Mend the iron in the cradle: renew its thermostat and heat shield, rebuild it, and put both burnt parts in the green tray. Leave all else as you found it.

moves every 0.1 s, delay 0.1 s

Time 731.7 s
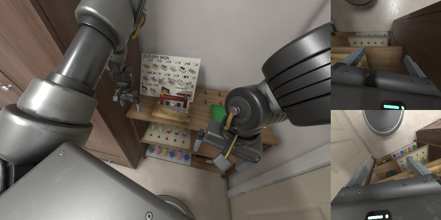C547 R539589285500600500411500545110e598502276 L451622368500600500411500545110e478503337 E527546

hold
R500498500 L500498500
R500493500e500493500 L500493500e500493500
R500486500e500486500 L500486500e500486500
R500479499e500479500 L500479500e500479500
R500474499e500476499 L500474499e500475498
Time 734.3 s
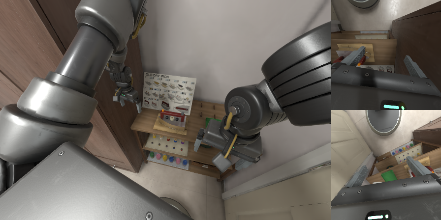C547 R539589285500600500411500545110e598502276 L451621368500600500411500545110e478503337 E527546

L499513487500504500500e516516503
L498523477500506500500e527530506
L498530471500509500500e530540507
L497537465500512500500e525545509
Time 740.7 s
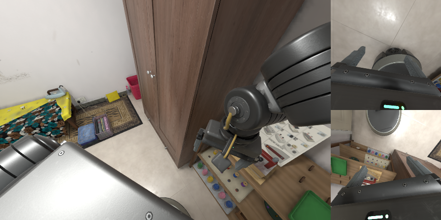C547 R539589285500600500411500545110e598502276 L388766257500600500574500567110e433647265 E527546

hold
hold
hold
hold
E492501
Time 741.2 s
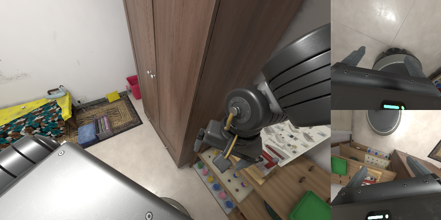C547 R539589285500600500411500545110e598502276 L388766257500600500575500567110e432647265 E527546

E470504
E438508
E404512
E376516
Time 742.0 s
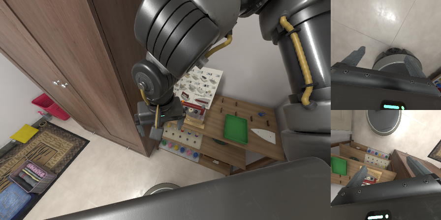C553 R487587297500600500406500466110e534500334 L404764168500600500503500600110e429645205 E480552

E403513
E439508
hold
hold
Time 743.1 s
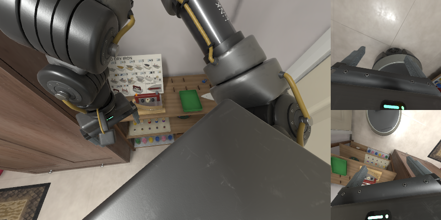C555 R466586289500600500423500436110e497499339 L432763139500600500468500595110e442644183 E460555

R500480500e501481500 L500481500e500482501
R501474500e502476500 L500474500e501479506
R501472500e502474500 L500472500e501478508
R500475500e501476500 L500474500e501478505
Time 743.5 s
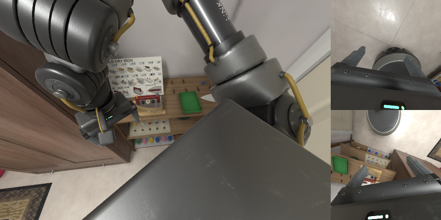C555 R466585289500600500423500436110e498497339 L432762139500600500468500595110e442644185 E460555

R500477500e500477500 L500476500e500478502
R500478500e500477500 L500478501e500477500
R500480500e499478500 L500481501e499476495
R500487500e496484501 L500487500e498478488
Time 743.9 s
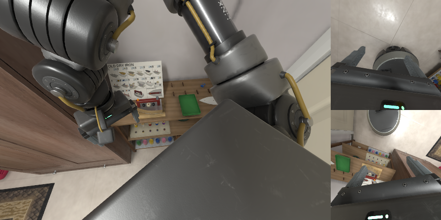C555 R466585289500600500423500436110e498497339 L432761139500600500468500595110e442643185 E460555

hold
R500499500
hold
hold
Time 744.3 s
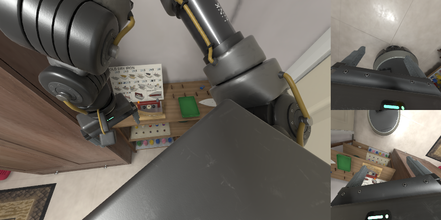C555 R466587289500600500423500436110e497499339 L432763139500600500468500595110e442644182 E460555

hold
hold
B508500502
B522500504
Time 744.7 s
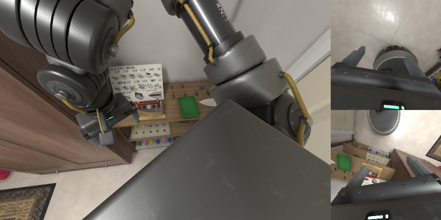C555 R465586289500600500423500436110e496499340 L431763139500600500468500595110e441644183 E460555

B538500505
B548500507
B553500508
B552500508
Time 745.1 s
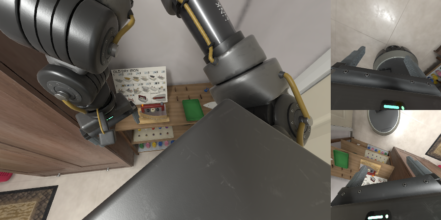C555 R466586289500600500423500436110e495499341 L431763139500600500468500595110e440644185 E460555

B543500507
B529500505
B514500501
B511500490
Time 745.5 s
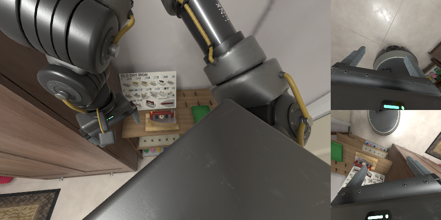C555 R466587289500600500423500436110e498499338 L432763138500600500468500595110e443644182 E460555

B521500473
B536499455
R496503509 L497499505 B546498442
B551497437
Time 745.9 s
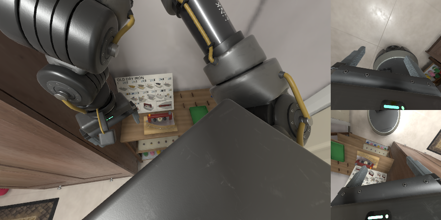C555 R465586289500600501423500436110e496499344 L431763141499600501468499595110e438645189 E460555

B549497440
B541498450
B529499465
B514500484
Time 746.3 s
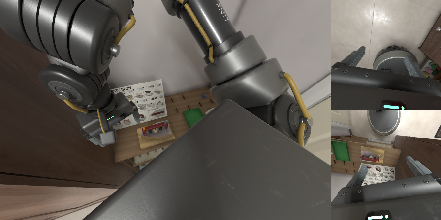C556 R466587289500600499423500436110e498499339 L432763138500600500468500595110e442644183 E460555

R501498494 L502501497
R499499496
hold
hold
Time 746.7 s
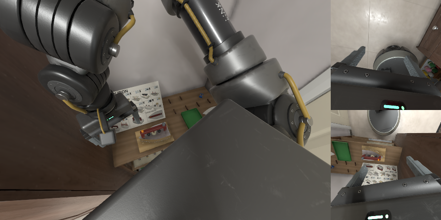C555 R466586289500600500423500436110e497499340 L432763140500600500468500595110e442644183 E460555

L499499501
hold
hold
hold
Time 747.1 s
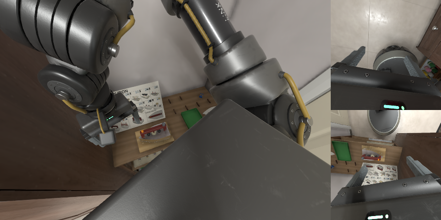C555 R466586289500600500423500436110e497499339 L432763139500600500468500595110e442644182 E460555

hold
hold
R502500504500510500460
R503500507500522500460
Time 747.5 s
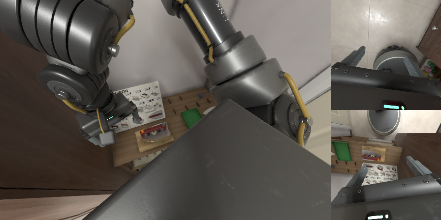C555 R466586289500600500423500436110e497499340 L431763139500600500468500595110e442644183 E460555

R506501510500536500460
R508502513500544500460
R510503517500549500463
R511504520500550500500e518503514
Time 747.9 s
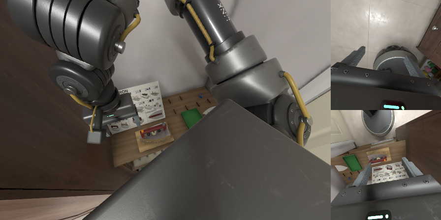C555 R468587293500600500402500481071e501500344 L432763139500600500468500595110e442644183 E460555

R513507524500551500500e521504516
R514510526500551500500e522507518
R515513527500551500500e524506518
R516515527500551500500e525501514
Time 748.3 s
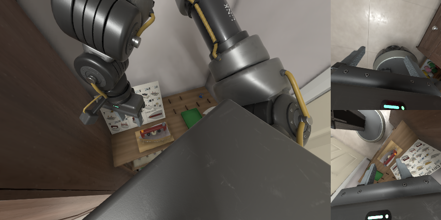C555 R473590302500600500413500549056e510503351 L432763139500600500468500595110e442644183 E460555

R516517527500551500500e524504514
R515518526500551500500e521510515
R514521525500551500500e518517516
R513523524500550500500e516519516
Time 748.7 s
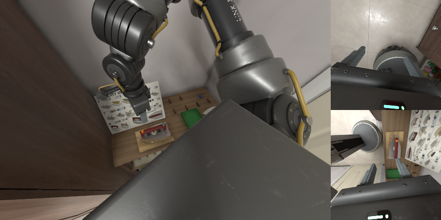C555 R479597313500600499464500593056e518506357 L431763139500600500468500595110e442644182 E460555

R512525523500551500500e514521515
R512526521500551500500e513521514
R511527519500551500500
R510529518500551500500
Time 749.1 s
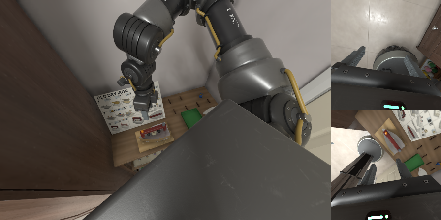C555 R484607322500600499532501595056e524515363 L432763139500600500468500595110e442644182 E460555

R509530517501550500500
R509531516501551499500e506524510
R507531514500550500500e506523508
R506532512500551500500
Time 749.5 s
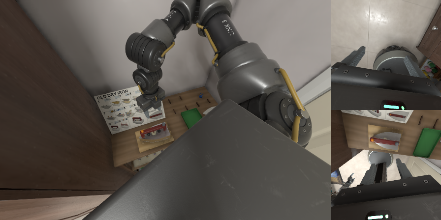C555 R487619328500600500586500552056e527525367 L431763139500600500468500595110e442644182 E460555

R506533510500551500500
R506533509500551500500
R505533507500551500500
R504531506500550500500
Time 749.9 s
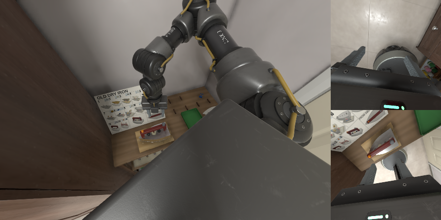C555 R489632332500600500599500485056e529537370 L431763139500600500468500595110e442644182 E460555

R503529505500550500500
R502527503500550500500
R501524502500548500500
R501521501500543500500
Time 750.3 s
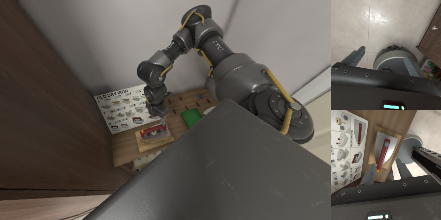C555 R491644334500600499567500426056e530547371 L431763139500600500468500595110e442644182 E460555

R500519501500530500500
R500517501500516500500
R500516501
R501514500
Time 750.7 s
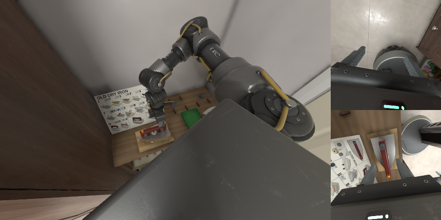C555 R491651335500600500536500407056e530553371 L431763139500600500468500595110e442644182 E460555

R501509500
R500504500500500500500
hold
hold
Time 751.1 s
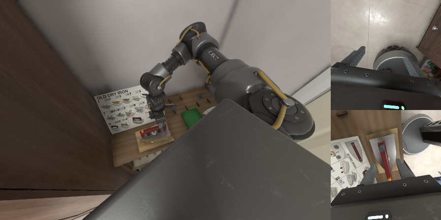C555 R491654335500600500536500407056e530555371 L431763139500600500468500595110e442644182 E460555

hold
R493504498
R485510497
R480518496500501500500e478512494
R480525496e477517492
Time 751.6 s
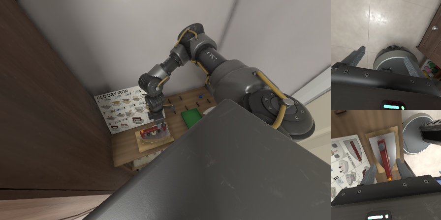C555 R487657334500600500536500407056e525558369 L431763139500600500468500595110e442644182 E460555

R484530497501501500500
R490532498
R496531499
R499528499
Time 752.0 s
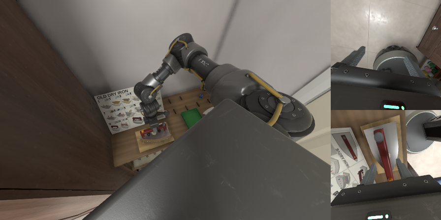C555 R482669333500600500535500406056e520567367 L432763139500600500468500595110e442644182 E460555

R500522500
R500515500
R500508500
hold
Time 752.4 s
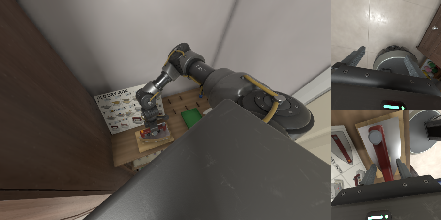C555 R481677333500600500535500406056e519572366 L432763139500600500468500595110e442644182 E460555

hold
R500499500500501500460
R500499500500501500460
R500500500500500500460
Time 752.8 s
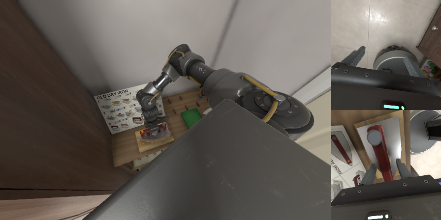C555 R481677333500600500534500406044e519572366 L431763139500600500468500595110e442644182 E460555

R500500500500500500465
hold
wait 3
R500497500
R500494500
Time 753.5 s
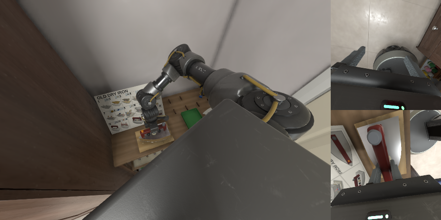C555 R481677333500600500534500406025e519572366 L431763139500600500468500595110e442644182 E460555

R500491500
R500489500
R500494500500500500500
R500497500
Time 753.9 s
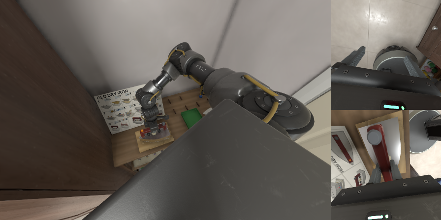C555 R481674333500600500534500406025e519570366 L431763139500600500468500595110e442644182 E460555

hold
hold
hold
R500492499
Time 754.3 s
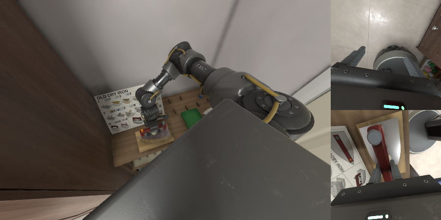C555 R481674333500600500534500406025e520570366 L432763139500600500468500595110e442644182 E460555

R501485500e500487503
R505479504e506481506
R512478510e515480508
R523477519e530478511
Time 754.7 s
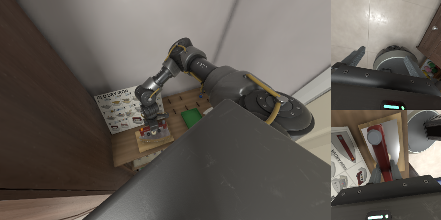C555 R483668334500600500534500406025e522564368 L432763139500600500468500595110e442644183 E460555

R533479527
R540483536
R544487542
R543491547
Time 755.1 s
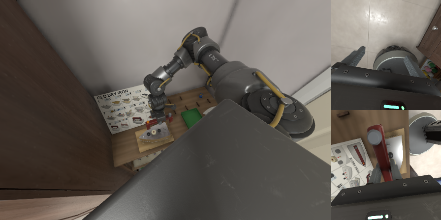C555 R495661345500600500534500406025e542557372 L432763139500600500468500595110e442644182 E460555

R539495551e554487500
R533501554e543490498
R528505557
R523511558e524508496
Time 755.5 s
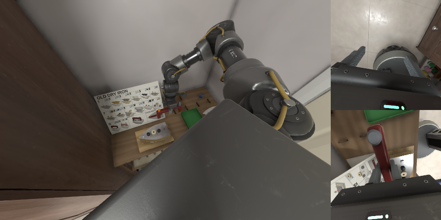C555 R510659365500600500534500406025e560554372 L431763139500600500468500595110e442645183 E460555

R519515559e513514497
R515524556e498517499
R511530553
R506537544
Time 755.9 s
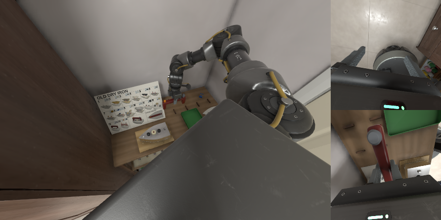C555 R517667388500600499534499406025e561560371 L431763139500600500468500595110e442644182 E460555

R502540534
R501540522
R501537513
R500532506
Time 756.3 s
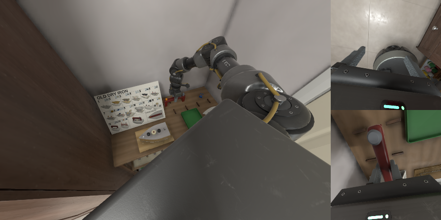C555 R519682401500600499534499406025e552572370 L432763139500600500468500595110e442644182 E460555

R499527502
R498519500
R499512499
R499505499
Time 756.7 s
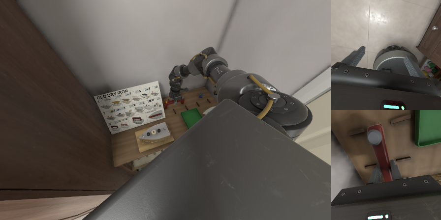C555 R519692402500600500534500406025e548579368 L432763139500600500468500595110e442644182 E460555

R500502499500500500530
hold
hold
hold
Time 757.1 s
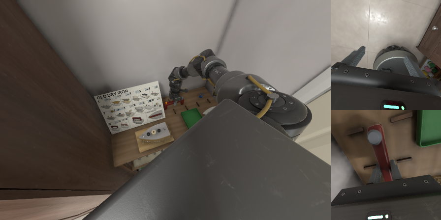C555 R519693402500600500534500406036e547579368 L431763139500600500468500595110e442644183 E460555

hold
hold
hold
hold
R500491500
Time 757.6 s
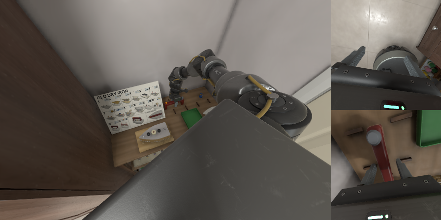C555 R519693402500600500534500406055e547579368 L431763139500600500468500595110e442644182 E460555

R500481500
R499469499e512474507
R497463494500500500493e514469507
R490460482
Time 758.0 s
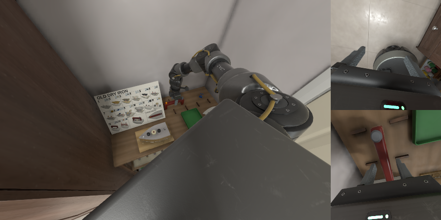C555 R519683401500600500534500406055e552570370 L431763139500600500468500595110e442644182 E460555

R482461468
R475467455
R471474448
R468481442e490491502
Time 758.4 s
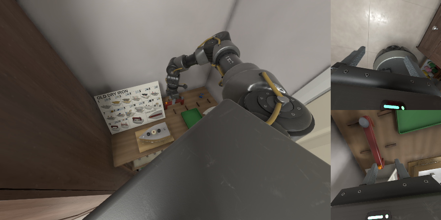C555 R510670386500600501534501406048e556562371 L431763139500600500468500595110e442644182 E460555

R467486441e481495502
R467491440e472501501
R467495440e466504500
R467499439e459508498
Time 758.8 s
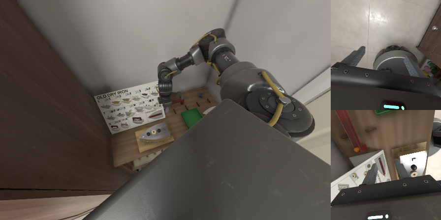C555 R497665362500600501534501406048e546561372 L431763139500600500468500595110e442644182 E460555

R468502441e454511495
R469506445e454513493
R474510452
R479514461
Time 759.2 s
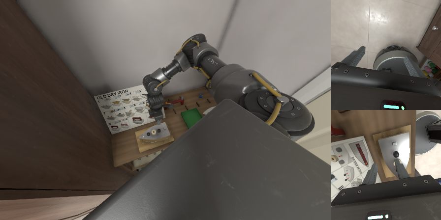C555 R486667341500600500534500406048e529566369 L432763139500600500468500595110e442644182 E460555

R484515472
R491515484
R496513493
R500509498
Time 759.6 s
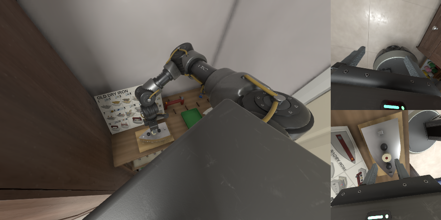C555 R481673333500600500534500406048e521572366 L432763139500600500468500595110e442644182 E460555

R500504499
hold
hold
hold
R500508500
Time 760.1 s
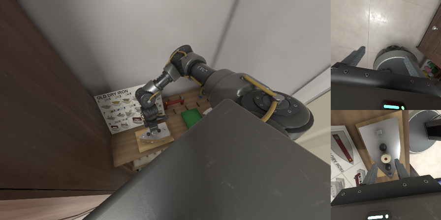C555 R481674333500600500534500406048e521573366 L432763139500600500468500595110e442644182 E460555

R501517500
R501524499
R500524500
R500520500
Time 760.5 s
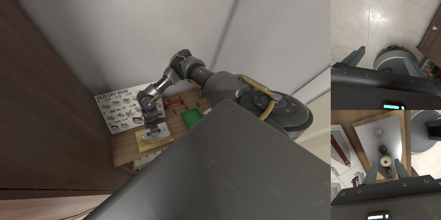C555 R481682332500600500534500406048e521579364 L431763139500600500468500595110e442644182 E460555

R501514500
R500507500
R500503500e498499500
R500500500
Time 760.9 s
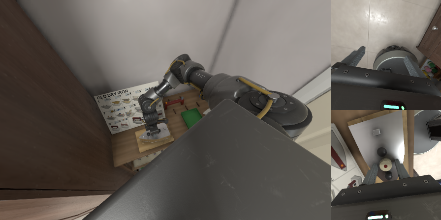C555 R481686333500600500534500406048e521581363 L431763139500600500468500595110e442644182 E460555

R500499500500500500471
hold
R500500500
hold
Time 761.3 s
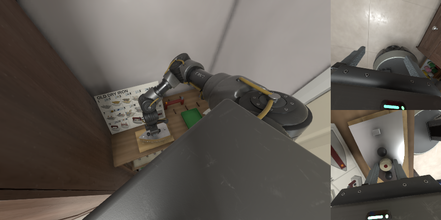C555 R481686333500600500534500406033e521581363 L432763139500600500468500595110e442644182 E460555

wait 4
R500497500
R500494500
R500491500
R500492499
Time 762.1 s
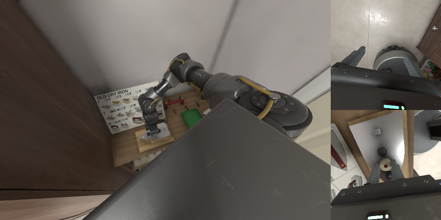C555 R481684333500600500534500406032e521580364 L432763139500600500468500595110e442644182 E460555

hold
hold
R500500501
hold
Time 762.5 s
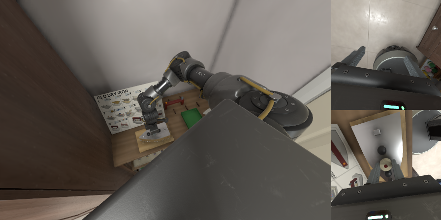C555 R481683332500600500534500406032e521579364 L432763139500600500468500595110e442644182 E460555

hold
R501492500500501500500
R501485501500503500500
R505480506500506500500
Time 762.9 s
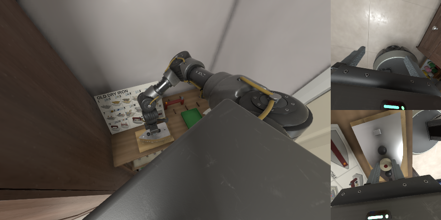C555 R481681333500600500534500406032e521577365 L432763139500600500468500595110e442644182 E460555

R511481513500508500500
R520484526500512500500
R528490537500515500500e541485512
R535497545500517500500e548488510
